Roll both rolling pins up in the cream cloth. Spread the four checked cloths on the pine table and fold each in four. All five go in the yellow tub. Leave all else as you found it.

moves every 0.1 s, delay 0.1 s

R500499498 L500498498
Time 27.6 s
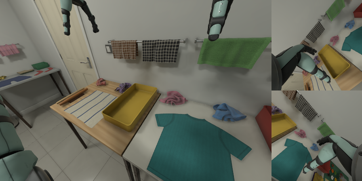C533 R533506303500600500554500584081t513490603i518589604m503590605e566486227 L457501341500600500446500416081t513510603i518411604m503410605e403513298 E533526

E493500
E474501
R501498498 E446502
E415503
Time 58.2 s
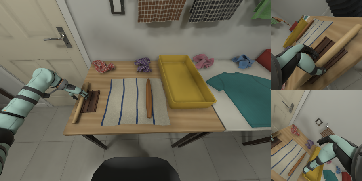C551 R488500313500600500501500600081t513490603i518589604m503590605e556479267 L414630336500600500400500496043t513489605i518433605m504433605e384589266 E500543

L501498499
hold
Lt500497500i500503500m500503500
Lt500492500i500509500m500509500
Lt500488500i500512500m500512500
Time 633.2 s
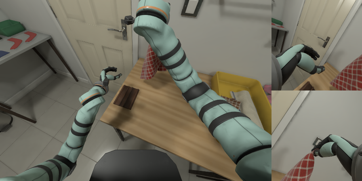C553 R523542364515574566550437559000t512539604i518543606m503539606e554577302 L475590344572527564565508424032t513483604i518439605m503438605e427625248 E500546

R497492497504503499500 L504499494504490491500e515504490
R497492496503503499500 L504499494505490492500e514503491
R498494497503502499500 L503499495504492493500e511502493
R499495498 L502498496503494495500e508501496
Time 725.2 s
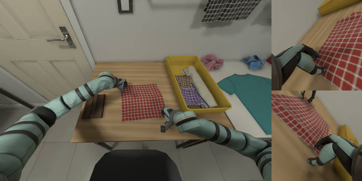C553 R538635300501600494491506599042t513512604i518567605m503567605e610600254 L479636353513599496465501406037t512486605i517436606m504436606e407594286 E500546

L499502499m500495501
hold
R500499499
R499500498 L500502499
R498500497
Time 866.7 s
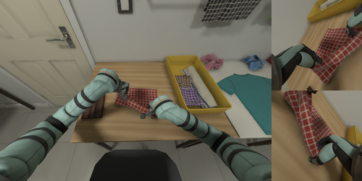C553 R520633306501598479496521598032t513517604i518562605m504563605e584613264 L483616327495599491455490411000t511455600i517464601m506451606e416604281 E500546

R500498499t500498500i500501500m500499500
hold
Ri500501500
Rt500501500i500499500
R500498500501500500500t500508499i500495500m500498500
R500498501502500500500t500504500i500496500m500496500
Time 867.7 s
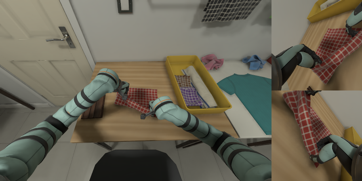C553 R520632307501599483496517599019t513525603i518555605m504558605e585613264 L483616327495599491455490411000t511455600i517465601m506451606e416604281 E500546

R499498501502500500500i500500501m500497501
R500498501502500500500t500501501i500497501m500496501
R500498502t500502500i500499500m500498500
R500498502t501510497i500494498m500497499
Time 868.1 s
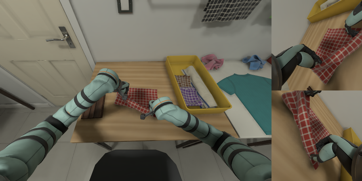C553 R520632308501599486496514599015t513526604i518552605m504554605e585612264 L483616327495599491455490411000t511455600i517465601m506451606e416604281 E500546

R500499502t502522491i499486494m500492496
R500499502t504531484i499479490m500489495
Rt503524487i499484492
R500499500
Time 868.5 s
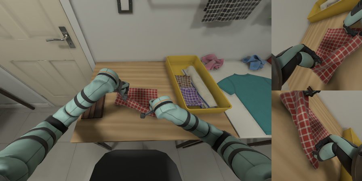C553 R520632309501599486496514599000t514535602i517547603m504548603e585612265 L483616327495599491455490411000t511455600i517465601m506451606e416604281 E500546

R500499500t504524486i500482491
Rt503524486m500493497
Rt503525486i499481491m501492497
hold
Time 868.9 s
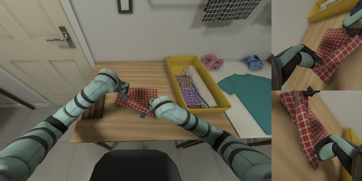C553 R520632310501599486496514599000t513536602i517547604m503547603e585612265 L483616327495599491455490411000t511455600i517465601m506451606e416604281 E500546

hold
Rt503526485i499480490m500492496
Rm499491496
hold
hold
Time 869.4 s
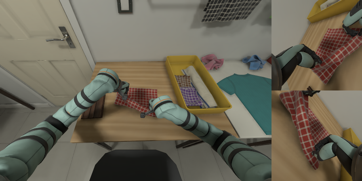C553 R520632310501599486496514599000t514536602i517547604m504546604e585612265 L483616327495599491455490411000t511455600i517465601m506451606e416604281 E500546

Rt504527485i500479490m501492496
R499498499
R499497500
R500496501t504528484m501491496
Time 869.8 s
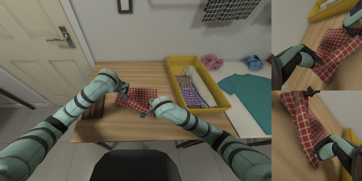C553 R520632310501599486496514599000t513535603i517547605m503546604e585612265 L483616327495599491455490411000t511455600i517465601m506451606e416604281 E500546

R500495501i499479489
R500494501
R500493502i499478489
R500491504
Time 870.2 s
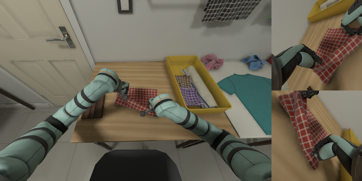C553 R520630311501599486496514599000t514535603i518547605m503546604e585612266 L483616327495599491455490411000t511455600i517465601m506451606e416604281 E500546

R500490505m501491495
R500490506t504529483
R500490506
R500491505
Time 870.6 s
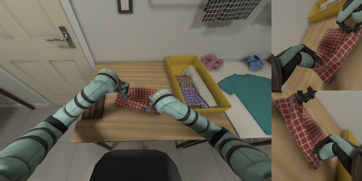C553 R520627313501599486496514599000t514535603i517546605m503545604e584611269 L483616327495599491455490411000t511455600i517465601m506451606e416604281 E500546

hold
R500497500
hold
hold
hold
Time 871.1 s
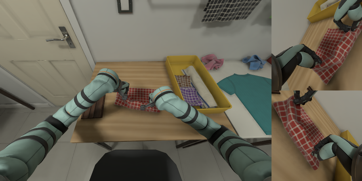C553 R520625315501599486496514599000t514535603i517546605m503545604e583610270 L483616327495599491455490411000t511455600i517465601m506451606e416604281 E500546

R500497502 L499500502500498501500
R500495506499501500500 L498501505500497501500
R500493510 L498501508499496500500
R499492512499501500500 L497502510499496500500
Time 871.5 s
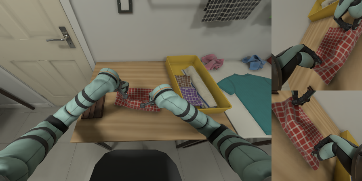C553 R520624317501599485497515599000t514535603i517546605m503545604e582609272 L482616328495599490458489410000t511455600i517465601m506451606e416604281 E500546

R499493513499502500500 L497503511499496501500
R500495514499502500500 L497502511499495501500
R500497514498502500500 L497502511499495500500
R500497513 L498503511499496500500
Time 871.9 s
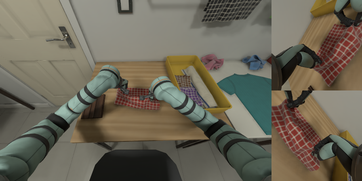C553 R520622323501599483499517599000t514535603i517546605m503545604e581607276 L481618334495599487465486407000t511455600i517464601m506451606e418603282 E500546

R501498513499501500500 L498503511498497501500
R501499514499502500500 L499502512498497501500
R500499515499502500500 L499503513498496501500
R500500514498502500500 L498503513498496501500
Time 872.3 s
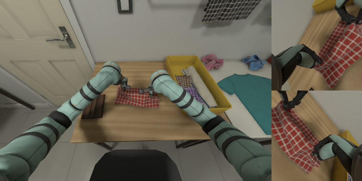C553 R520622330500598481502519598000t514535603i517546605m503545604e579604279 L481620339494598484470483406000t511455600i517464601m506451606e420601285 E500546

R500500514 L498503512498497501500
R500500514499502500500 L499503511498497500500
R500500513499502501500 L499503511499497500500
R501501513499501500500 L499503512499497501500
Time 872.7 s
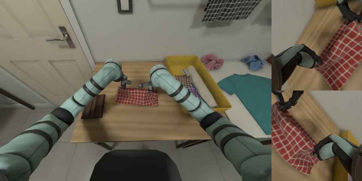C553 R520623336499597478504522597000t514535603i517546605m503545604e576602282 L480622345495598480475479405000t511455600i517464601m506451606e422599287 E500546

R501502513499501500500 L499504511498497501500
R500503513499502500500 L499504511498497500500
R500505513 L499504511499497500500
R500505512499501500500 L499505510499497501500
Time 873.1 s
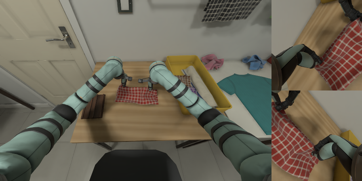C553 R521625343499597475507525597000t514535603i517546605m503545604e574600285 L480625350495597476480476405000t511455600i517464601m506451606e425597289 E500546

R500504509 L500503508
R501503506500501500500 L500501505500499500500
L500500502
hold
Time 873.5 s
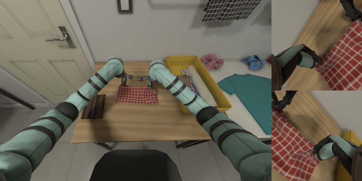C553 R521627347499597474508526596000t514535603i517546605m503545604e573599286 L480627354495597475483474405000t511455600i517464601m506451606e427596291 E500546

R500498499 L500498498500500500500
hold
L500499499
hold
R500499499
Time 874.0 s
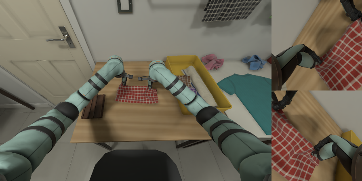C553 R521627347498597474508526596000t514535603i517546605m503545604e573599286 L480627354495597475483474405000t511455600i517464601m506451606e427596291 E500546

R500500500 L500499500
R500501501 L499501502
R500502503 L499503504501499500500
R501503504501500500500 L500503505
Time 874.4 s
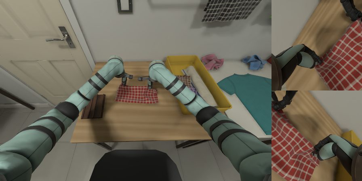C553 R521628347498597474508526596000t514535603i517546605m503545604e573599286 L479628355495597475483474405000t511455600i517464601m506451606e427596291 E500546

R500503504 L500504504501499500500
R500504503502500500500 L499504504
R501504503 L499504504502499500500
R501504503502500500500 L500505504
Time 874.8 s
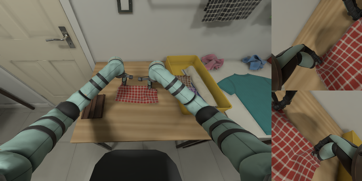C553 R521630350499597476508524597000t514535603i517546605m503545604e572599286 L479630357495597476484475404000t511455600i517464601m506451606e428596291 E500546

R500504503 L499505503502499500500
R500505502502500500500 L499505503502499499500
R501504501 L499504502502499499500
R501502500501500500500 L500502501
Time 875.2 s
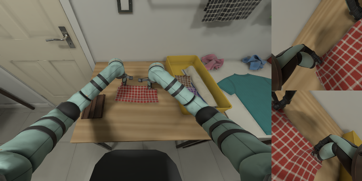C553 R521633351499598478508522597000t514535603i517546605m503545604e572599286 L479633359496598478485478404000t511455600i517464601m506451606e428596291 E500546

L500500500
R500499499
hold
hold
R500498501 L499499500t506481488
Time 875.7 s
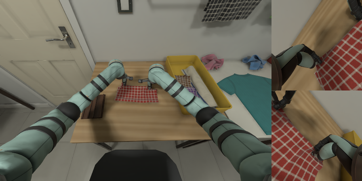C553 R522634352499598479508521597000t514535603i517546605m503545604e573600286 L479634360497598479486479403000t511455600i517464601m506451606e428596291 E500546

R500499502t502522489i499484492m501494497 L499499502t505488493i499505497m499511494
R500499502501500500500t500506498i500496498m501501500 L499499503501500500500t503505501i500493502m498503497
R501499502503500500500t499496501i500502500m501504501 L500499502503500500500t502514504i500488504m498501499
R501498503504500500500t499489501i499509500m500509501 L500498502504500500500t501522505i499484504m498495499
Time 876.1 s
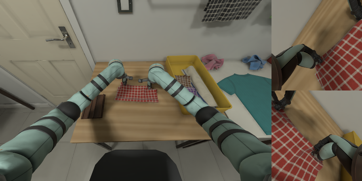C553 R522634353499598480508520598000t514535603i518547605m503546605e572599286 L479634361497598480486480403000t512456599i519461602m504450606e429596291 E500546

R500498503504500500500t499491502i500505501m500505501 L500498502504500499500t502520506i500490503m499499499
R500499503504500500500t499490501i500508500m500507500 L501499503504500499500t503522504i500488502m500493499
R500499503505500499500t500497500i500502500m500502500 L501499503505500499500t501505501i500496501m500499500
R500498503505500499500t500493500i500507500m500507500 L500498503505500499500t500505499i500492500m500494500
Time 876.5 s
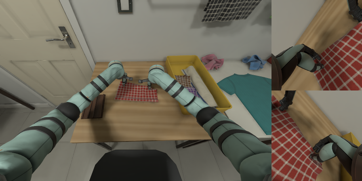C553 R522634355499599486508514599016t513525605i518554605m504554605e573599286 L479635363498599486485486402018t513478605i518448605m503446605e428597291 E500546

R500498503505500500500t500499500i500501500m500501500 L500498503504500500500t500499499i500497500m500499500
R500498502505500500500t500494500i500506500m500506500 L501498503504500500500t500505500i500493500m500493500
R500497502504500500500t500498500i500501500m500501500 L501497502505500499500t500501500i500498500m500498500
R500495502503500500500t500493500i500507500m500507500 L500495501504500499500t500507500i500493500m500493500
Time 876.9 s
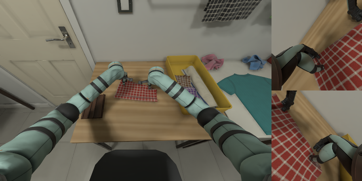C553 R522634357500600494508506599025t513521605i518558605m503559605e574600285 L479634365498600493485493401026t513480604i518442605m503442605e427597290 E500546

R500493502503500500500t500498500i500501500m500501500 L500493501503500500500t500502500i500498500m500498500
R500490501503500500500t500493500i500506500m500506500 L500490501502500500500t500507500i500493500m500493500
R501487499t500498500i500501500m500501500 L500487500502500500500t500502500i500498500m500498500
R500484498502500500500t500493500i500507500m500507500 L500484499503500500500t500507500i500493500m500494500
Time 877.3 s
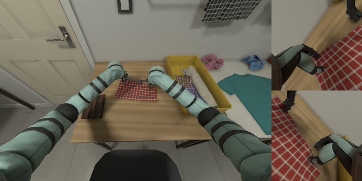C553 R522631358500600498508502600035t512516605i518563605m503563605e575600285 L480631366499600497485497401036t513485604i518437605m503436605e426597290 E500546

R500483498502500499500t500494500i500506500m500506500 L500483497i500494500m500495500
R500488498502500499500 L500488497501500499500t500505500
hold
hold
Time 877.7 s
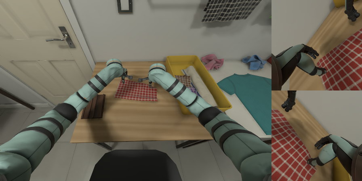C553 R522626358500600501508499600047t512510605i518569605m503569605e575599286 L480626366500600500485500401047t513490604i518430606m503431605e425597290 E500546

hold
R499499499498501500500 L499499501i500501500
R497500500496501501500 L498500503t500499500m500501500
R495501501495502501500 L497501505501500500500
R494501502494502501500 L497502505t500498500i500502500
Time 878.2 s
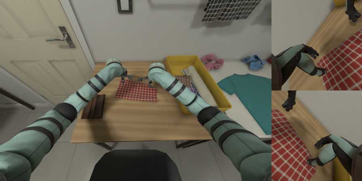C553 R522627358500600497509503600048t512509605i518569605m503570605e574599286 L479627367500600500485500401048t513491604i518431605m503431605e425596290 E500546

R495501502493502500500 L496503505501500500500t500495500i499503500
R495502500493502500500 L497504505t500499500i500502500m500501500
R496502500494503501500 L497505505501500500500t500496500i500502500m501502500
R497503500493503501500 L498505504t500501500i500501500m501500500
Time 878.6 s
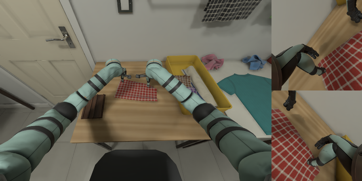C553 R519628359499599487512513598048t512509605i518569605m503570605e569597289 L478629370500600501485501401043t513488604i518433606m503431605e426596291 E500546

R498504499493503501500 L498505503501500500500i499500500m500501500
R498504498493503501500 L498506503502500500500i500499500
R498503497494502501500 L498506502
R498502497497502501500t500501500i500499500m500499500 L499506501
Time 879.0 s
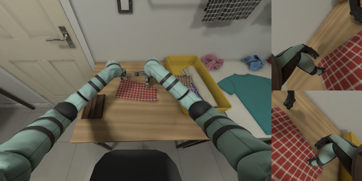C553 R518630358496597476516524596048t512509605i518569605m503570605e564595291 L477632372500600503485503401042t513488604i517433606m503433605e426596290 E500546

R499500496 L500505500
R499500493499500500500t500504500i500497500m500497500 L500503499
R499500491t501504500i500498500m500499500 L500502498
R499499490500500500500t501511498i500494499m500497499 L500502499
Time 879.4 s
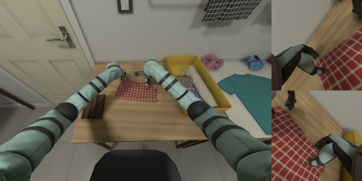C553 R517632357495596473517527595045t512510605i518568605m503569605e564596290 L477635373500600503485503401043t513488604i518433606m503433605e426597290 E500546

R499499491t500503500i500497500m500496500 L500501499
R499499492t500509499i500493499m500496499
Rt500497500i500500501m500499500
Rt500497500i500501500m500499500
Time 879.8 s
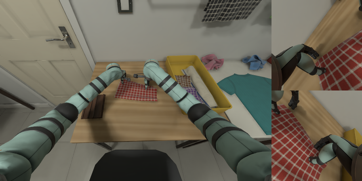C553 R517632353495596473517527595034t513517604i518563605m503565605e564598289 L477636372500600503485503401043t513488604i518433606m503433605e426597290 E500546

Rm500500501
hold
R500498499501500500500t500501500i500498500m500498500
R500499499503500500500t500504500i500497500
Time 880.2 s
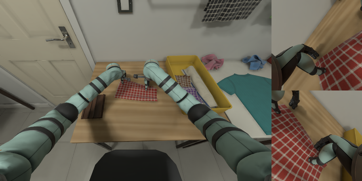C553 R517632353495596473517528595037t513515604i518564605m503564605e564598288 L477636373500600503485503401043t513488604i518433606m503433605e426597290 E500546

R501500498505500499500t500502500i500499500m500497499
R501500498507500499500t500503500i500498500m500499500
R500501499507500499500t501511498i500493499m500496499
R500501499506500499500t500503500i500496500m500496500
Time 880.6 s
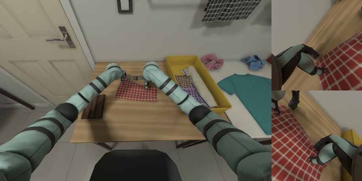C553 R517632353496598480518520596032t513517604i518562605m503562605e566600287 L477636373500600503485503401043t513488604i518433606m503433605e426597290 E500546

R500500499505500499500t500504500m500498500
R500500499504500499500t501512497i500492498m500495499
R501500500504500499500t499501501i500497501m500497501
R501499500504500499500t499501501i500497501m500496501
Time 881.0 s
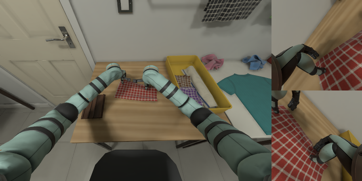C553 R517633354498599488518513598020t513525603i518556605m504558605e567601286 L477636373500600503485503401043t513488604i518433606m503433605e426597290 E500546

R500499500t499498502i500499501m500497501
R501499500502500500500t500499500m500499499e503497502
R501499500502500500500t501509498i500493498m500496499
Rt500502500i500498500m500497500
